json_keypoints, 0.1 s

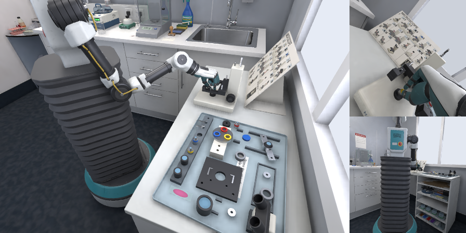R 549 -322 898, 27 -22 -94, 85 -40 34, 0, tips 15 36 124, 16 53 126, 6 43 74, -10 40 66, -22 39 60. Base. Camera 53 -960 1382, 31 70 -65, 91 -42 -3
{"arm": {"points": [516.3, -295.3, 1010.1, 540.3, -318.2, 894.3, 557.2, -326.2, 901.2], "thumb": [15.3, 35.9, 124.4], "index": [16.4, 52.8, 125.9], "middle": [6.1, 43.2, 74.1], "ring": [-10.0, 40.4, 65.9], "little": [-21.5, 38.8, 59.8]}, "base": [0.0, 0.0, 0.000]}

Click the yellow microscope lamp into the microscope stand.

{"arm": {"points": [515.6, -294.8, 997.6, 539.7, -317.6, 881.9, 556.7, -325.7, 888.7], "thumb": [15.2, 40.5, 124.3], "index": [16.5, 50.7, 125.6], "middle": [5.7, 43.3, 74.4], "ring": [-10.1, 40.1, 65.4], "little": [-21.4, 38.8, 59.7]}, "base": [0.0, 0.1, 0.000]}
